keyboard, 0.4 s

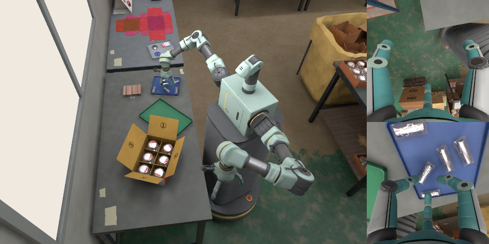R -134 1457 1527, 0 100 0, 74 0 67, 43, tips 0 -30 147, 26 15 146, -26 15 147. L 166 1104 536, 0 100 0, -45 0 89, 142, tips 0 82 147, 71 -41 147, -71 -41 147. Base. Camera 2345, 0 78 62, 100 1 0

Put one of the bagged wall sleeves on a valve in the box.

R> a1 f18 s2
